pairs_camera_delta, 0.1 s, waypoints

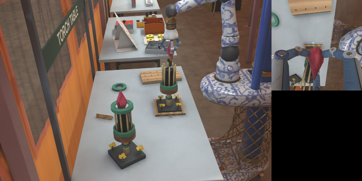R 216 -238 1805, 6 86 51, 88 20 -43, 35, tips 0 -29 132, 21 12 132, -21 11 132. Base. Camera 985, -6 -87 -49

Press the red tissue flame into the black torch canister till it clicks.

position x=-13 y=-4 z=-94 rotation rx=-0.5 ry=-0.3 rz=-0.1 grip=-14 thumb thumb_x=+0 thumb_y=+7 thumb_z=-3 index index_x=-11 index_y=-6 index_z=-6 middle middle_x=+12 middle_y=-7 middle_z=-7 | base forward=+0 left=+0 turn_left=+0.0
